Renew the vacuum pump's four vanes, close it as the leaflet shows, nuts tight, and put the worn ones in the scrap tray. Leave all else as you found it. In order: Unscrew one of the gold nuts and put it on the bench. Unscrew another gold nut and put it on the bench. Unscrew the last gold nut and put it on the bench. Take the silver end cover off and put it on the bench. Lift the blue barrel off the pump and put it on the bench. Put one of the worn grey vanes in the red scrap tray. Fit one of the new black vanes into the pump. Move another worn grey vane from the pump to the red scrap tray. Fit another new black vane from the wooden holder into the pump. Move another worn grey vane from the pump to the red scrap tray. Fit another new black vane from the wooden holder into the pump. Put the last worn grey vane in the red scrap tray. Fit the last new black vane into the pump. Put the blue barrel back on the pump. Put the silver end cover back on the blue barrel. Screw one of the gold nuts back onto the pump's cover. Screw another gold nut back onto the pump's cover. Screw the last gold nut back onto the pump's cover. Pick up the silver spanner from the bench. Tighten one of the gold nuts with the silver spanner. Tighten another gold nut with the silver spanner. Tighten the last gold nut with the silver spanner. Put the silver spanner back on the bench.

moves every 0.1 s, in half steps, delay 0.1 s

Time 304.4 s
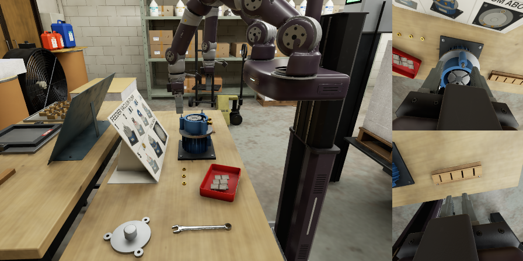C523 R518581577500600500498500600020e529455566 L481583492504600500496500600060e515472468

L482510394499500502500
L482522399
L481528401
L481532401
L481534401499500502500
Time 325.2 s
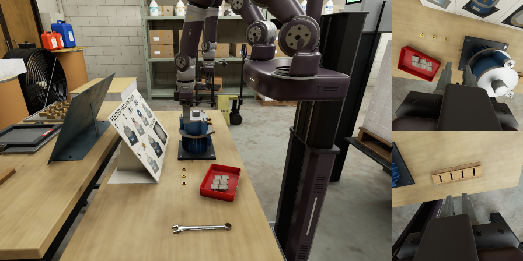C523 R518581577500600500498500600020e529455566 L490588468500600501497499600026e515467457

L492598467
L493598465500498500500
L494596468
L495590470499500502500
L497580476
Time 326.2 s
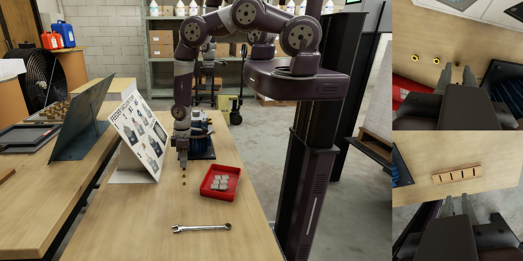C523 R518581577500600500498500600020e529455566 L486629456500600500496500600026e502504452

hold
L503514499500490500500
L503528499500482500500
L504526497500486500500
L502516496
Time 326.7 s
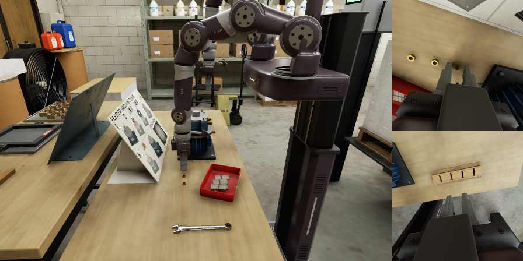C523 R518581577500600500498500600020e529455566 L486633456501600499488501599026e502508452

L501508498
hold
hold
L503498499502500501474
hold
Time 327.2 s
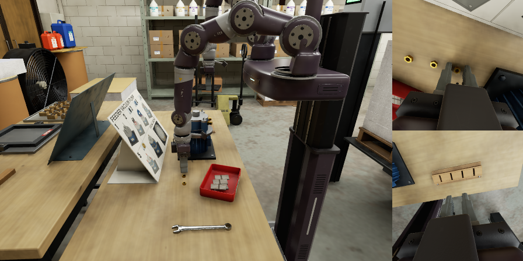C523 R518581577500600500498500600020e529455566 L486635456500600500487500599026e502510452

hold
hold
hold
hold
L502468501500496500500
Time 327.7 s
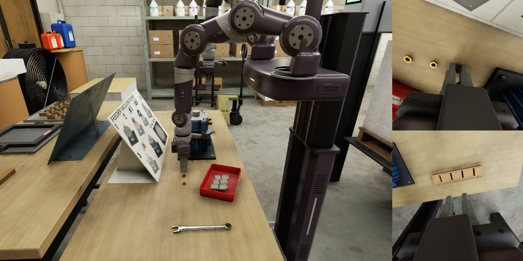C523 R518581577500600500498500600020e529455566 L486635456500600500487500599012e502509452

L502434505500490500500
L501412516498476499500
L498404526498462499500
Re501500498 L498400530500456500500e515410519
L500400531501454498500
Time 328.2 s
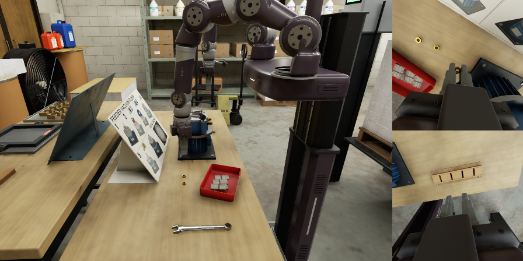C523 R518581577500600500498500600020e529455566 L486615461499600500466500594012e504493454

L499398533501452498500
L497400532500452500500
L498404535498454499500
L499412542499454497500
L496438561501452498500
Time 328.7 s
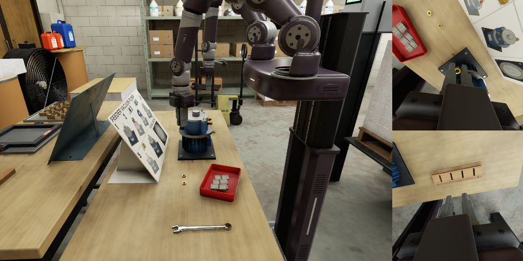C523 R518581577500600500498500600020e529455565 L485588470499600499429500570012e512470458

L494466582500452500500
L492486595500454500500
L493496597502456501500
L495504580502464501500
L497510555502476501500
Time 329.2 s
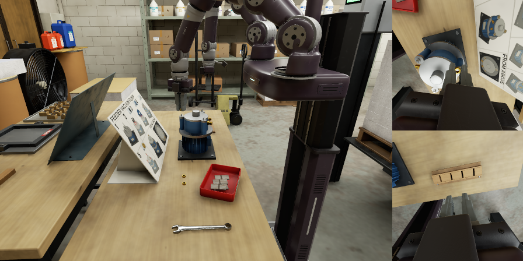C523 R518581577500600500497500600020e529455565 L483582494500600499406501534012e518468468

L500516527504488502500
L502520505
L503514499
hold
hold
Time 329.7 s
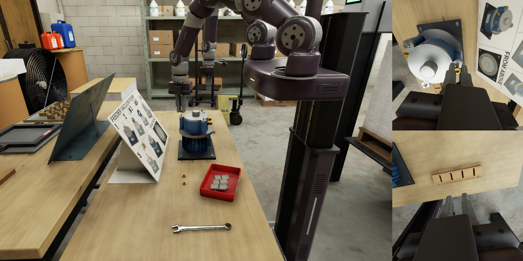C523 R518581576500600500498500600020e529455565 L483586499500600500403500526012e518474473

hold
L502500496
L500504496
L500506496
L502506496
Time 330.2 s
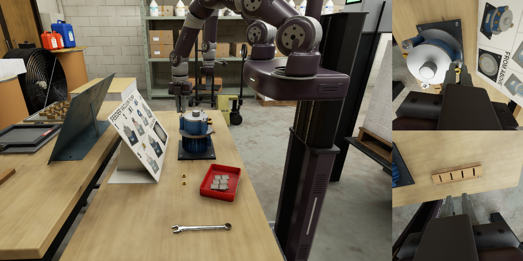C523 R518581577500600500498500600020e529455565 L483587499500600500403500526012e517474473

L504506497
L504508497
L504510497
L502510496
L501506498
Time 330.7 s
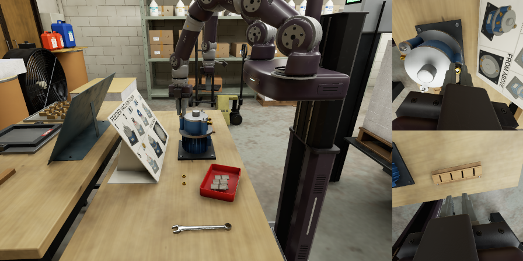C523 R518581577500600500498500600020e529455565 L483589499500600500403500526012e517476473

hold
hold
L501502498500546500500
L501502498500592500500
L501502498500606500500
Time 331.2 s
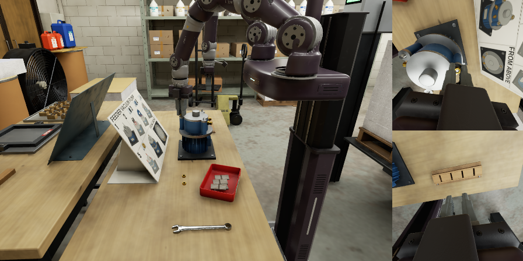C523 R518581577500600500498500600020e529455565 L483589499500600500412500548012e516477473

L501502498500608500500
L503502499500610500500
L503502499501610498500
L503502499501610498500
L503502499500610500500
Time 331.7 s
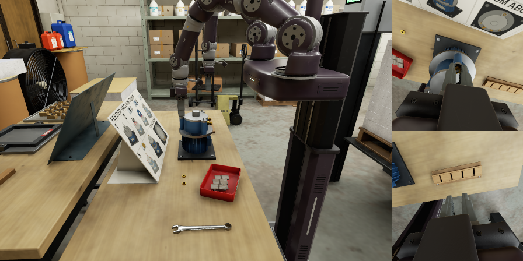C523 R518581577500600500497500600020e529455565 L483590499500600500496500600012e517477473

L503502499500610500500
L501500498501610498500
L501500498501608498500
L501500498502608501500
L501500498502610501500
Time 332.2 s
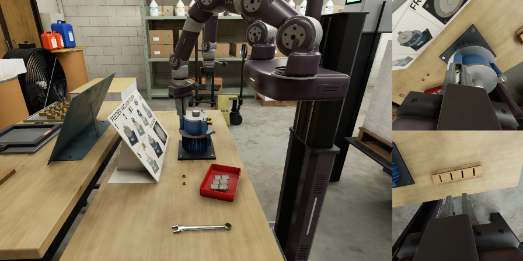C523 R518581577500600500498500600020e529455565 L483590499500600500589500545012e517477473

L501500498502610501500
L501500498502610501500
L501500498500610500500
L501500498500608500500
L501500498502608501500
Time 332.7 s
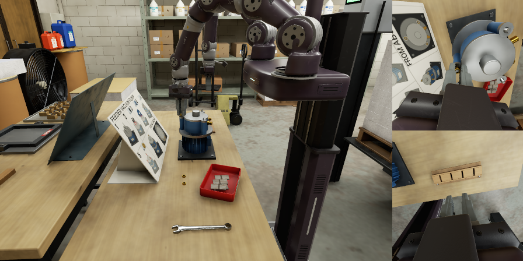C523 R518581577500600500498500600020e529455565 L483590499500600500589500454012e517477473

L501500498502610501500
L499500497500608500500
L498498499500608500500
L498498499502602501510
L498498499502562501508
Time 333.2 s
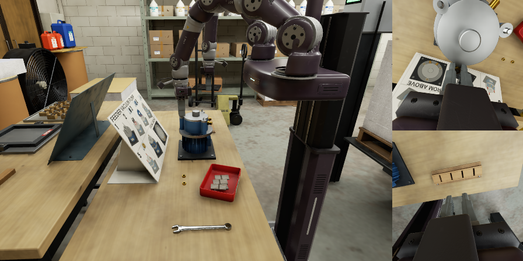C523 R518581577500600500498500600020e529455565 L483590499500600500507500400015e517477473

L501500498500514500500
L504498497500458500500
L505498498500414500500
L504498497500398500500
L501498498499396502500
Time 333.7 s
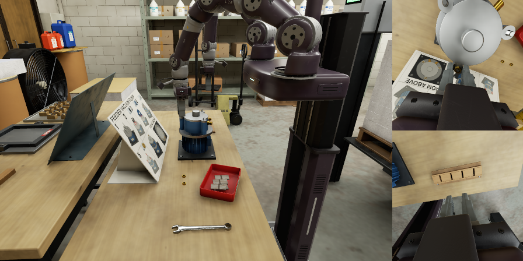C523 R518581577500600500498500600020e529455565 L483590499501600500531500405020e517477473

L501498498499394502500
L503498499500394500500
L504498497500396500500
L502498496500396500500
L503498499500394500500
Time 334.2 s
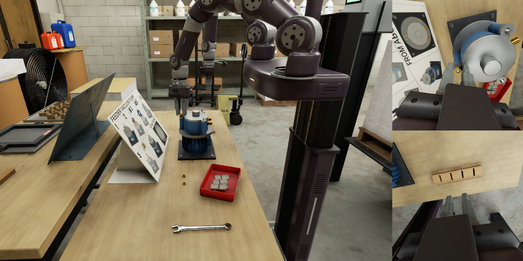C523 R518581577500600500498500600020e529455565 L483590499500600500597500475020e517477473

L503498499500394500500
L501498498498396499500
L501498498498396499500
Re500502500 L504500497500394500500e496496504
L504500497499394502500
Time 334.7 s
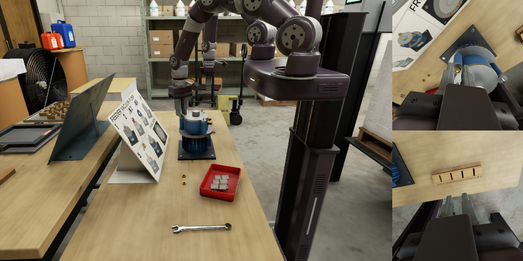C523 R518581577500600500498500600020e529455565 L483590499500600500572500569020e517477473

L502498496499396502500
L501498498500396500500
L503498499500396500500
L503498499500394500500
L501498498499394502500
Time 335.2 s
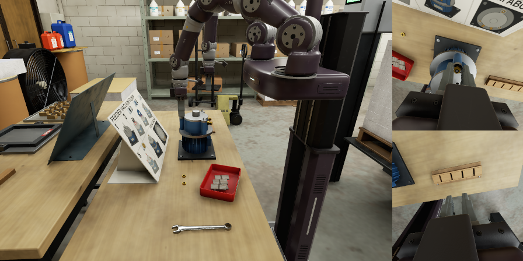C523 R518581577500600500498500600020e529455565 L483590499500600500481500598020e516477474

L502498496499396502500
L504498497500396500500
L503498499500396500500
L503498499499394502500
L504498497499394502500
